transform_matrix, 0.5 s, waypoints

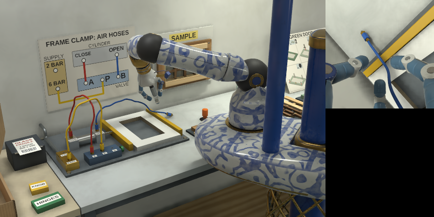R 536 -172 925, -8 -39 -92, 27 88 -39, 36, tips 0 -26 147, 22 13 147, -22 13 146. Base. Camera -359 1292 1587, 47 -80 -38, -87 -50 -2
matrix: -0.960 0.268 -0.079 0.536 0.277 0.879 -0.388 -0.172 -0.035 -0.395 -0.918 0.925; gripper: 0.036; thumb: 0.000 -0.026 0.147; index: 0.022 0.013 0.147; middle: -0.022 0.013 0.146
base: 0.000 0.000 0.000

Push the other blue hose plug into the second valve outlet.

matrix: -0.920 0.336 -0.203 0.533 0.392 0.788 -0.474 -0.238 0.001 -0.516 -0.857 0.865
